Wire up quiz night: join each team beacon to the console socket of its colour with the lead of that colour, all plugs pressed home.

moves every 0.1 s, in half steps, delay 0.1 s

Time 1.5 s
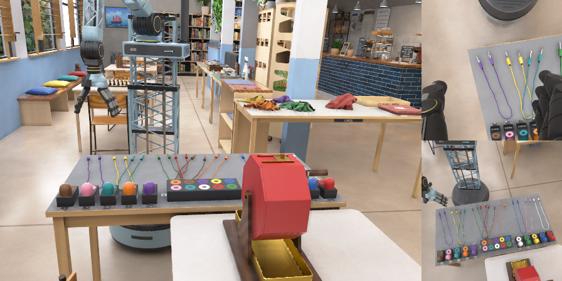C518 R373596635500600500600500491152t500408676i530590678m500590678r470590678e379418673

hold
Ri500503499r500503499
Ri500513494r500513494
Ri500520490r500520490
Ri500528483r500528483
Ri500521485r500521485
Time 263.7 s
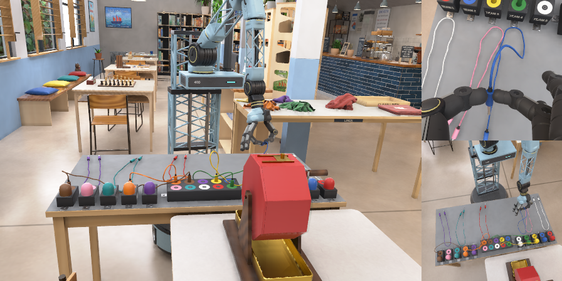C518 R574626619518590460404508475006t500481657i530594676m500511659r470595676e547452668

R525478458482496484500
R523480464485498487500
R530480465481498489500
R530478459478498489500
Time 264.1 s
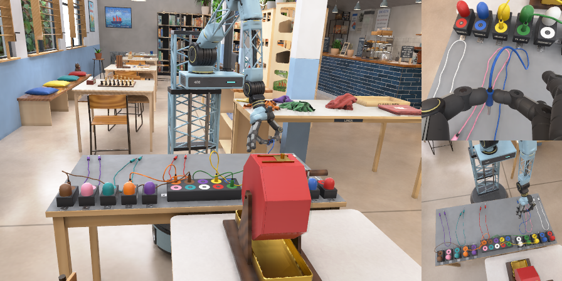C518 R580622610528582450405515472006t500481657i530594676m500511659r470595677e543453665

R528480461478498492500
R524482466480500493500
R527482465477502496500e539518510
R531480461473502498500e551520515
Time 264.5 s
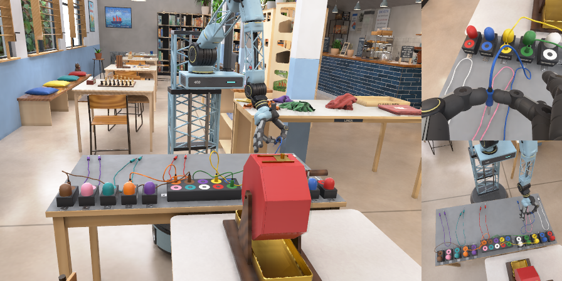C518 R585617602532572439406515469006t500481657i530594676m500511659r470595677e547455665

R530480465474502499500
R523484470479506500500
R525484468476508503500
R531482464472510505500
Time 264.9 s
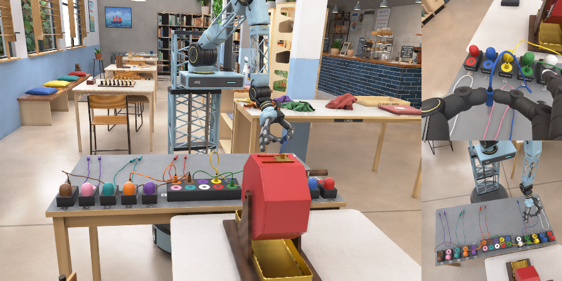C518 R590613595530561427405510469006t500481657i530594676m500511659r470595677e557459668

R530484468474512506500
R521488473478512505500
R519488472479514506500
R524488466476518506500
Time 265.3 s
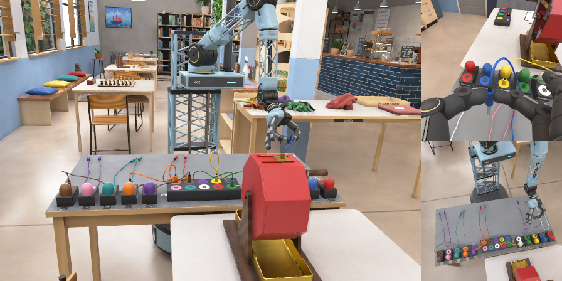C518 R595610588522549416403501475006t500481657i530594676m500511659r470595677e568465672

R528490464475522508500e572548533
R526494467478524507500
R519496472482522506500
R517498475485520503500
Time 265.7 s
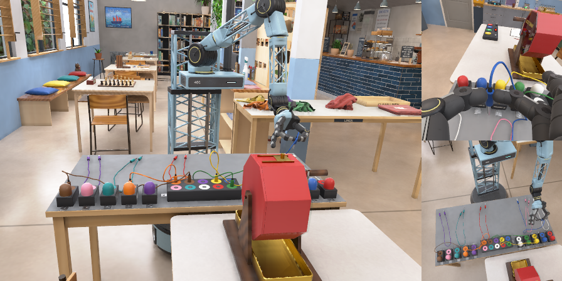C518 R600608581507537407401493490006t500481657i530595676m500511659r470595677e580474677

R518498470483526501500
R521496463482532500500
R524498463483536498500
R523500461484538497500
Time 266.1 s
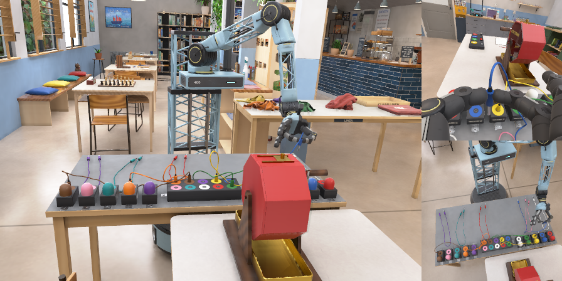C518 R603607574489526404401492509006t500481657i530595676m500511659r470595677e588484678

R523510461487538494500
R523526461488536492500
R517552465490526494500
R510574469493516496500
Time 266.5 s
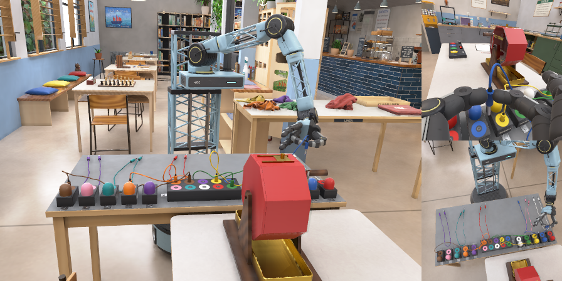C518 R607609567468519407405497533006t500481657i530595676m500511659r470595677e591496675

R505582475496508499500
R503576481
R502548491
R501520498
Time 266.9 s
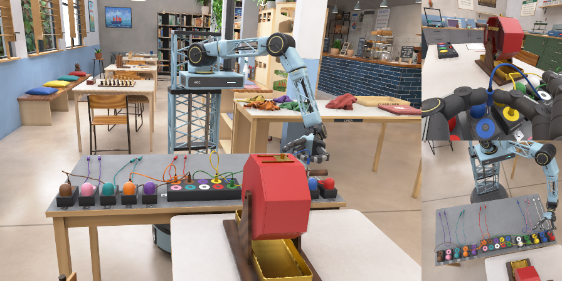C518 R608626561460517410409500541006t500481657i530595676m500511659r470595677e593519670

hold
hold
hold
R498520496
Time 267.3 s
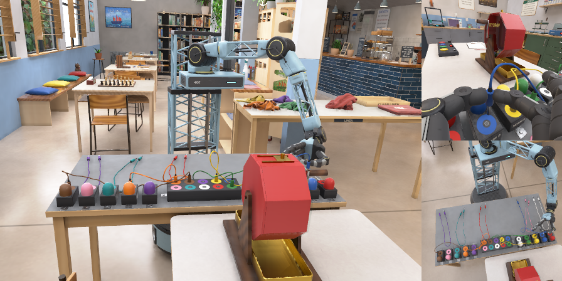C518 R608627561460517410408500540006t500481657i530595676m500511659r470595677e593519670

R499538492e506538502
R500536494e504534501
R501512498
hold
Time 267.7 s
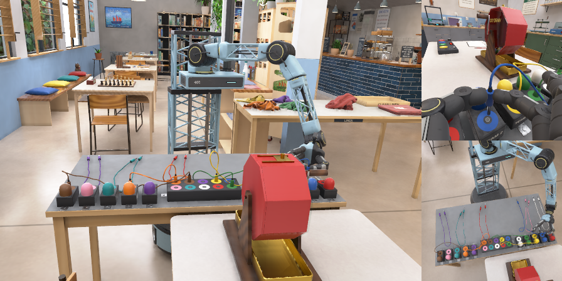C518 R608633560460517410408500540006t500481657i530595676m500511659r470595677e594524670

hold
hold
R502508501t500513494i500504498m500480488r500504498
R503518500t500520488i500505498m500470478r500505497
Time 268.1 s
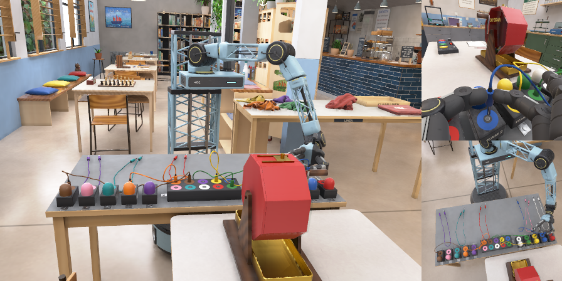C518 R608633560460517410408500540006t500481657i530595676m500511659r470595677e594524670

R501526498t500523485i500503499m500466472r500502499
R500526500t500523485i500499501m500465472r500499500
R499526502i500497502r500497501
R499526502r500497501
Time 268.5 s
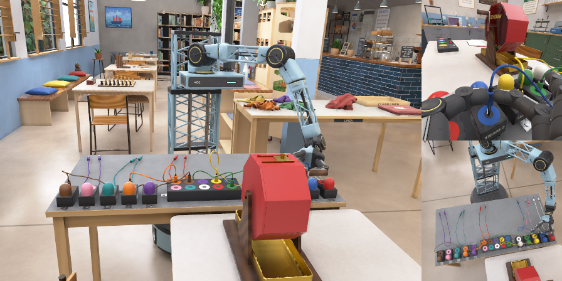C518 R608637560460517410408500540004t500483657i530598675m500511659r470598675e594529670

R500526500i500498501
R499530502
R499532502502498501500
R499536502
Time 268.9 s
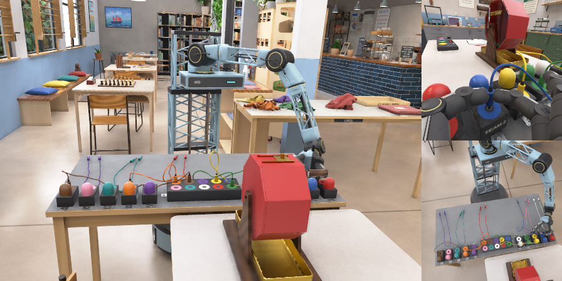C518 R609642560460516410408500540004t500483657i530595676m500511660r470595676e594534669

R499526502
hold
hold
hold
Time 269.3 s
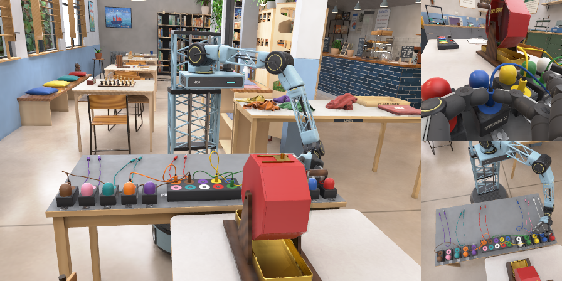C518 R609644560461516409408500540004t500483657i530595676m500511660r470595676e594536669

R499510502t500512494m500480488
R499502502t500501500m500499500
Rt500499500
R497502500m500500499
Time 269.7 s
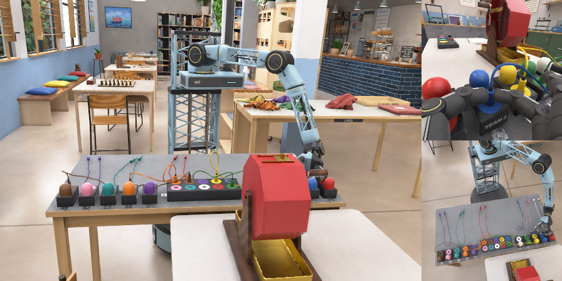C518 R609644561461517409408500539007t500482658i530595676m500512661r470595676e594535669

R498500499t500499499m500500499
R500494500
R504476514t500496499i500502499m500504499r500502499
R511452530503500500500t500491501i500515492m500511500r500514493
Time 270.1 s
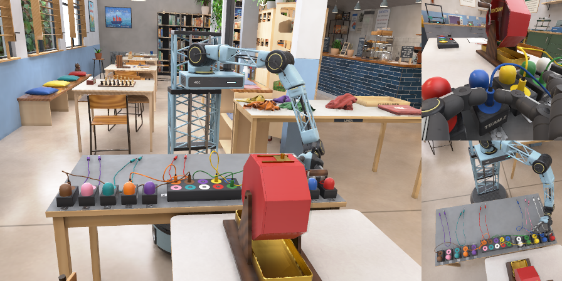C518 R609642561461517409408499540010t500480657i530595676m500513660r470595676e594533670

R522432551508500499500t500488500i500517491m500513500r500520489
R526424565517500499500t500493501i500516490m500509501r500516490e505384525
R522428572525498498500t500498500i500513490r500515489e495370525
R516436574531496495500t500502500i500511491m500501500r500511491e482366518
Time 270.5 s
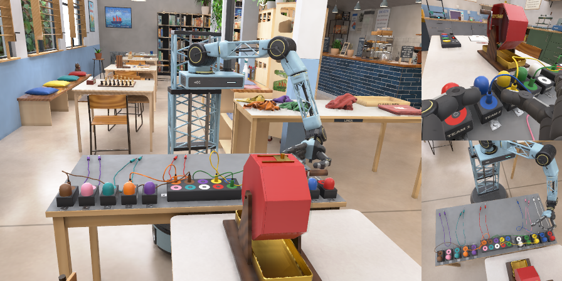C518 R614629573463526411408496538031t500471657i530614665m500525660r470616664e595511674

R502454568533490492500i500510492r500508493
R489472559532486488500t500501501r500504497
R480490548530484486500r500502498
R476498540529482485500
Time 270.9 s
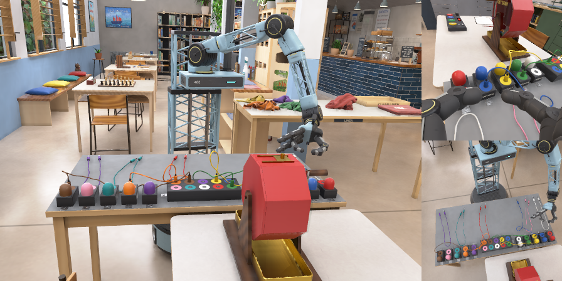C518 R613622586474547416404497528030t500472658i530624657m500525660r470624657e588488676

R477502530523484485500
R479504524518488489500
R478508526520486489500r500501500
R472510529526484485500
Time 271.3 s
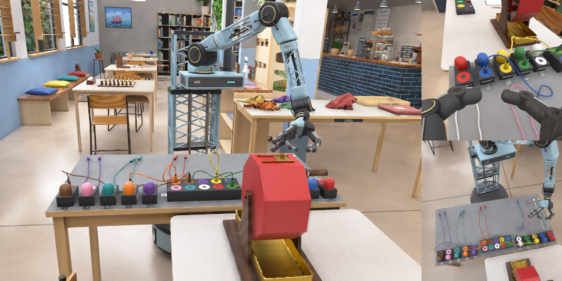C518 R610623591485558420402501519030t500472658i530625657m500525660r470624657e582479674

R463510537530482484500
R462512541533482483500
R462514544536482483500
R461514543536484483500
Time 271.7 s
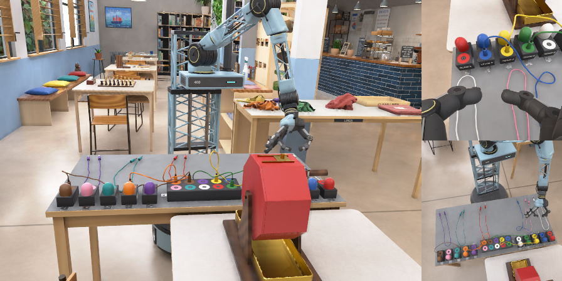C518 R603626600504575435401511506030t500472658i530625657m500525660r470625657e565466668

R465510538530488486500
R474508530525490490500
R477510530525492492500
R472510529528492492500
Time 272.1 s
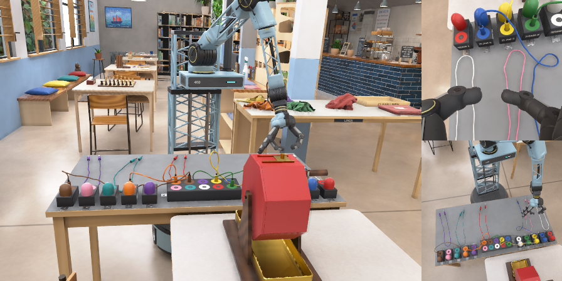C518 R598629608515585450402518502030t500472658i530625657m500525660r470625657e551462662

R463512540531492492500
R455516549535492493500
R455520556538492496500
R456520554537492500500
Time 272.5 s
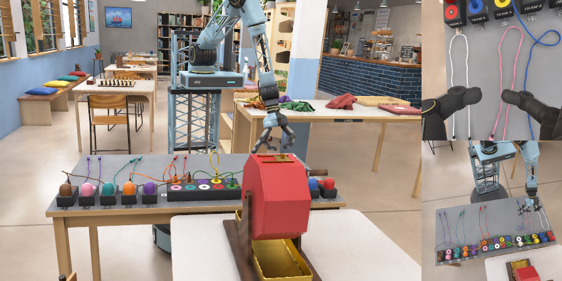C518 R590632618521593471403523502030t500472658i530625657m500525660r470625657e540459657

R464516545530494502500
R472512536523496504500
R463514542522494508500
R455520559526492512500
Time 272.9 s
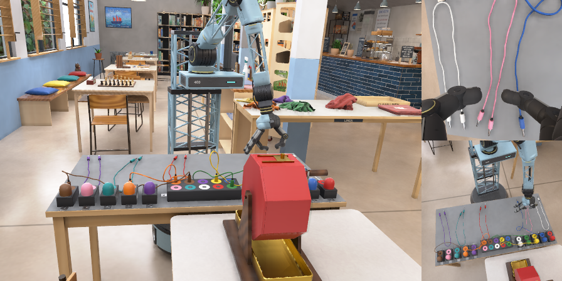C518 R583635628520597489402520501030t500472658i530625657m500525660r470625657e542458659

R447524571528488519500e580508542
R443528575529484525500e593516548
R445532576525482527500e597528547
R449536575522482527500e592536540
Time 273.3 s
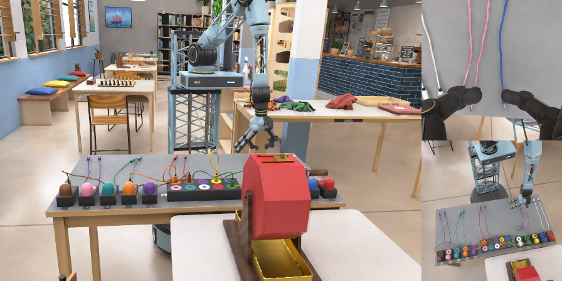C518 R572640643507599509400507494030t500472658i530625657m500525660r470625657e557461667

R462542562514486520500e571542522
R477548546508492512500
R491536526
R497516510
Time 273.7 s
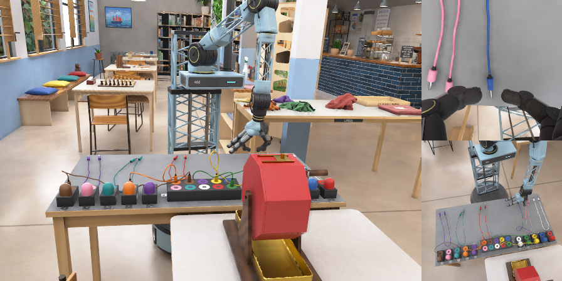C518 R567648653497599516401499488030t500472658i530625657m500525660r470625657e566466668

hold
hold
hold
R503524497502496501500t500503500m500497500
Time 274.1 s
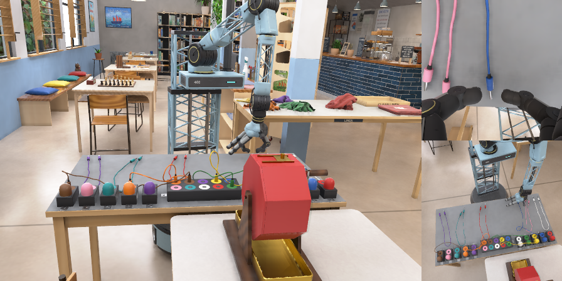C518 R567649654497599516401499488030t500472658i530625657m500525660r470625657e567468668

R504546495502492501500t500505500m500495500
R503552497500488500500m500495500
R501536498498488499500t500504500m500495500
R499516502t500503500m500495500
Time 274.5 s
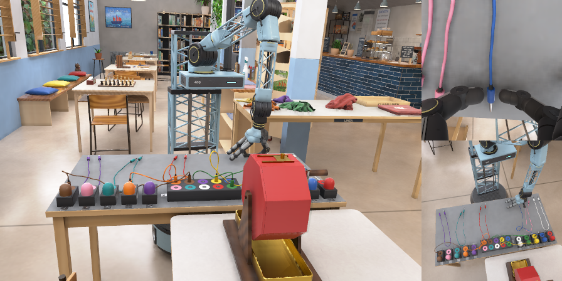C518 R567658653495598517402498481020t500477658i530625657m500520660r470625657e569476664

R500506500m500495500
Rt500503500m500495500
Rm500496501
Rt500503501m500496501
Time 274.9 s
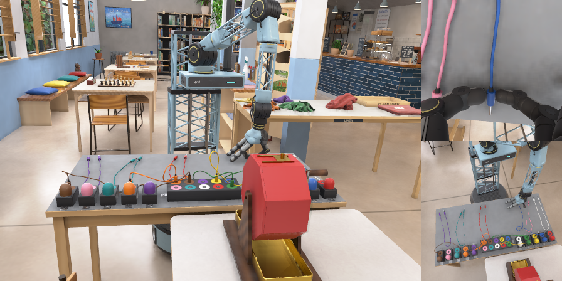C518 R568658653495599516402499480011t500480657i530625657m500514659r470625657e569476664

Rt500503501m500496501
Rt500499500i500499501m500499499
Rt500501499i500495504m500496497r500497503
Rt500502498i500493506m500494496r500492507
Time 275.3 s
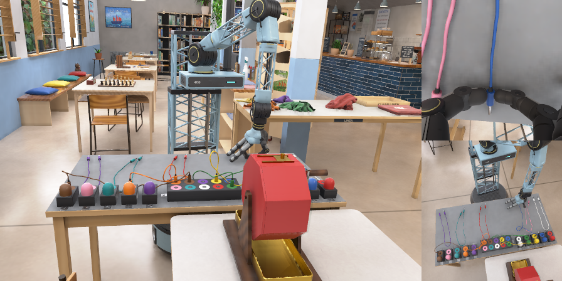C518 R567658653495599516402498480009t500481656i530624658m500513659r470624657e569476664

R500502500t500502499i500493506r500491508
R500496500t500503500i500493506m500494498r500491507
R500490500i500492506r500491506
R500480500t500504499i500492506m500494498r500492505
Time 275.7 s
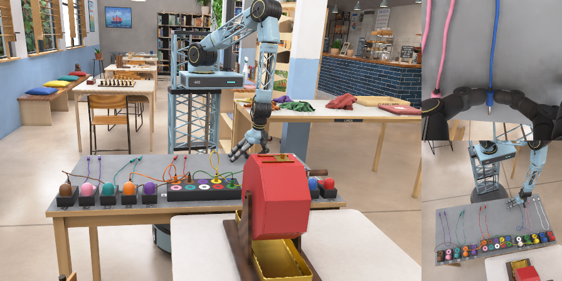C518 R568657653494599516402498480008t500481657i530620661m500512659r470613667e570476665

R500472500t500505499i500492506r500492505
R500466500i500492505m500493497r500492505
R499466502t500503499i500492505m500495498r500492505
R500476500t500501500i500492505m500497499r500496502
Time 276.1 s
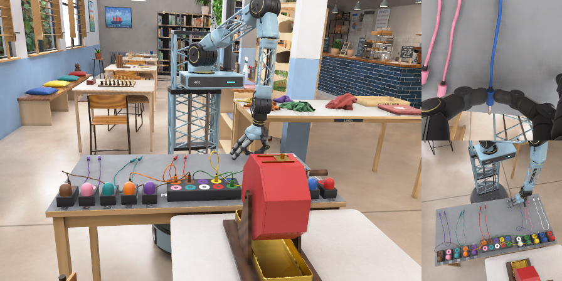C518 R567651653495599516402498480007t500482657i530609668m500512660r470603673e568470668

Ri500493504r500500499
Ri500497502r500503498
Rt500502499i500501500r500504497
hold
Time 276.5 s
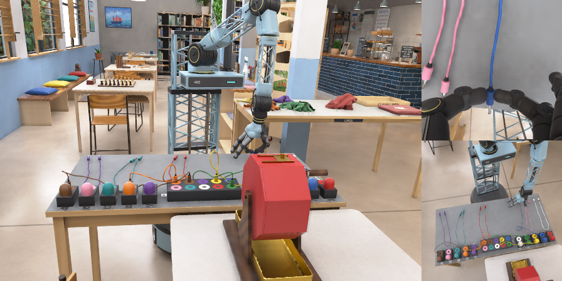C518 R567650653495599516402498480008t500481658i530605671m500512660r470604672e568469668

R494488489496502502500t500503498i500500499m500495497r500501499
R486468470489504506500i500498501r500498501
R475448449482508506500t500504498i500496502m500494497r500496503
R467440437479512503500i500495503r500495503
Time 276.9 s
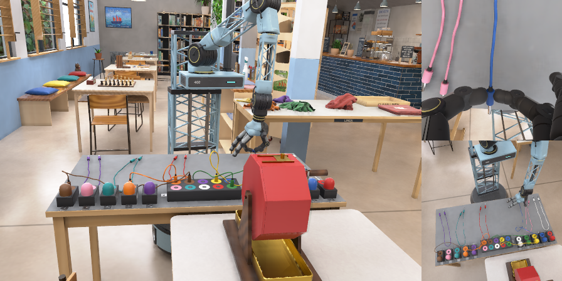C518 R565644648493599510402494483008t500481657i530604672m500512660r470603672e570465673

R461444432480514499500i500494503r500494503
R466454439484512491500r500496502
R471466451488510487500i500497501
R475474455489510485500
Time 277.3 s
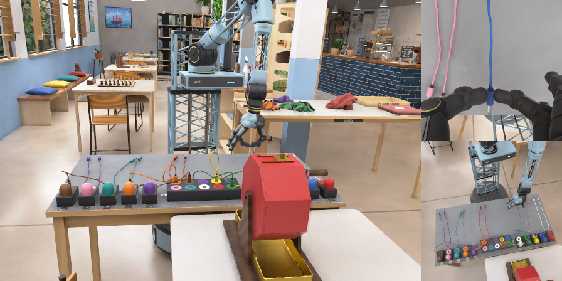C518 R558635635498600499400498492007t500482657i530598675m500512660r470598675e558455672

R477476456489508485500i500499501m500493497r500499501
R477476459488508487500m500494498
R476476458485508487500m500494497
R476476458484508488500t500505498i500498500m500493496r500498500
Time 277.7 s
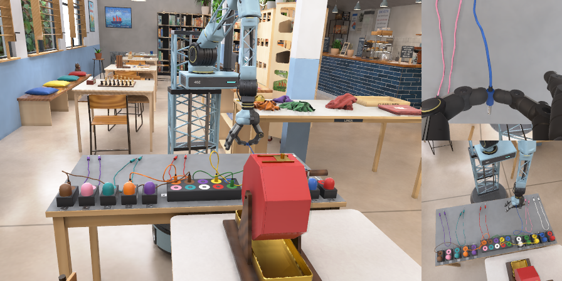C518 R553630626506599489400506498007t500482657i530597675m500512660r470597676e539450665

R479478460485506493500t500504499m500494497
R482480466484504494500t500504498i500499500m500493496r500499500
R482478463480506496500t500503498m500494497
R474472454473508498500i500501500r500501500
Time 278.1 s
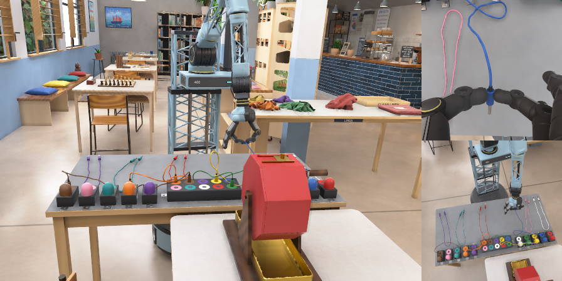C518 R549625618510597477401510501007t500482658i530595676m500512660r470596676e525447662

R471470448469510502500
R475472449468510507500t500504498m500493497
R483478459472510508500t500505498i500499501m500492496r500499500
R486484470478508507500m500491495
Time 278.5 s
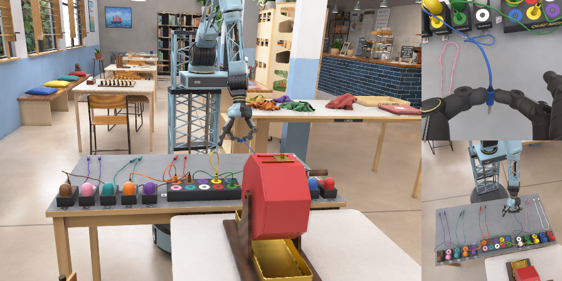C518 R544620608504590457400507506007t500482657i530596676m500512660r470596676e521446662

R485484474478508510500t500506497m500490494
R484482470475510513500i500499500m500491495r500499501
R485480466471514515500t500505498i500499500m500493496e546512505
R483480462470516516500m500491495
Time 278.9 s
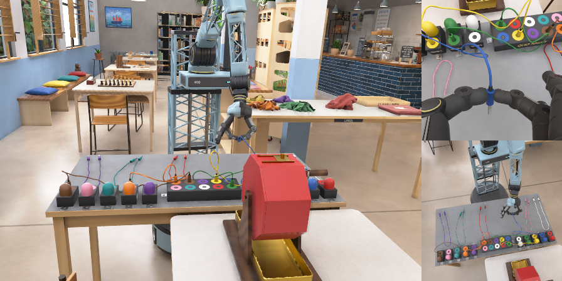C518 R540616602494582443401501512007t500482657i530595676m500512660r470595676e527447663

R483480459469518518500t500506497m500490495
R486482461470518519500m500489494
R488486471474518518500t500507497
R488488477480516514500m500488494
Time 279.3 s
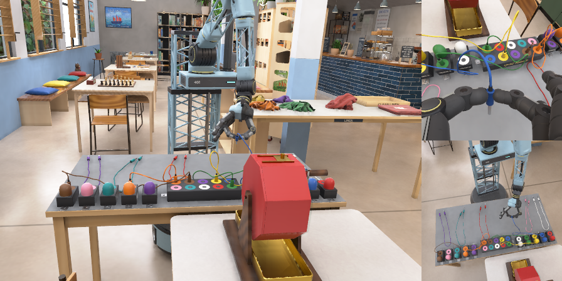C518 R536612594477568431403492524006t500482658i530594676m500512660r470594677e538452663

R491488477481514513500t500508496
R491488474481514513500
R487488460475516513500
R483486446470516514500
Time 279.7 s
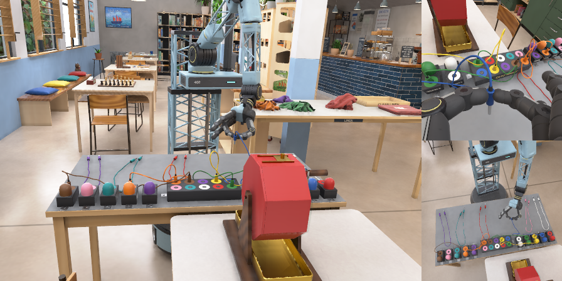C518 R534609588464556425407488535006t500482657i530594676m500512660r470594677e546458662

R482486432468514512500
R485488429470512511500
R486492440476508506500
R489498451482504503500
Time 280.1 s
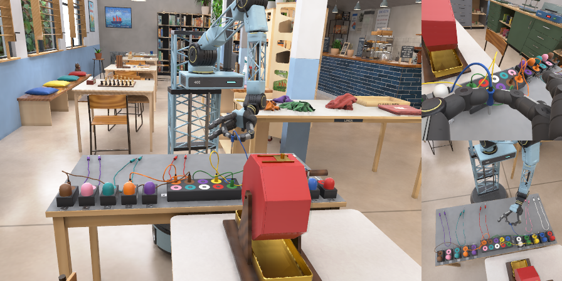C518 R530606575454538420412489546006t500482657i530594676m500512660r470594677e552468657

R489512446480500499500
R489530433476500500500t500505497m500491495
R492556438476500500500t500504498m500492496
R497572455482500500500t500505497m500491495
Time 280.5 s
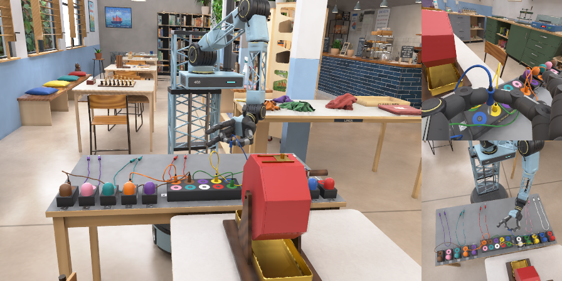C518 R527612562453526416412495548006t500482658i530595676m500512660r470594677e555482650

R499580473484498500500t500506497m500490494
R500580482487498500500t500507497m500489494
R500574487490498499500t500507496m500488493
R501558490493500499500t500506497m500490494
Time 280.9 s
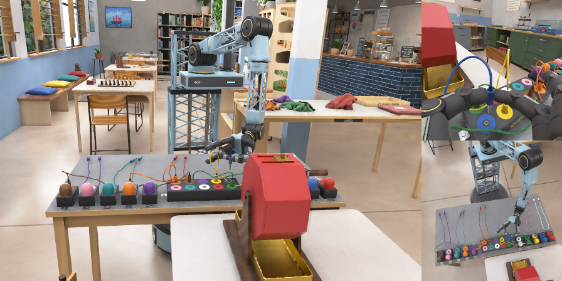C518 R527627558453518414412500548006t500482658i530595676m500512660r470594677e558502644

R500534494t500504498i500499500m500493496
Rt500503499i500501500m500494497r500501499
Ri500502499r500502499
Ri500503499
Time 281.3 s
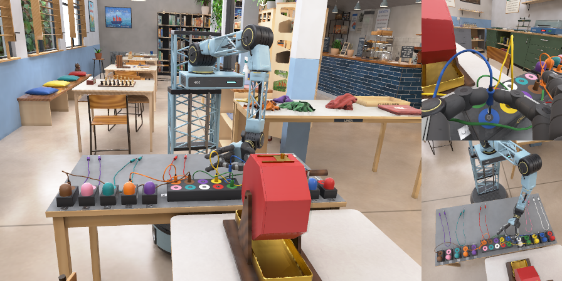C518 R527631557453517413412501548007t500482658i530595676m500512660r470595676e558507643

Rt500504498r500502499
R500506500499500502500t500507496i500505498m500490494r500505498
R500514500t500510494m500484490
R502522501499500502500t500512493i500500499m500481488r500501499
R501522498t500511494i500498501r500497501e508526499
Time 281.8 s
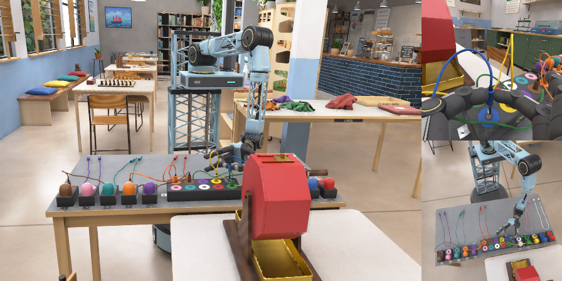C518 R527633557453516413412500548006t500483657i530600674m500512660r470600674e559510642

R500524500i500496501r500496501e508528499
R500526500i500497501r500497501
R502526501i500497501r500498501
R500528500t500513493m500480487
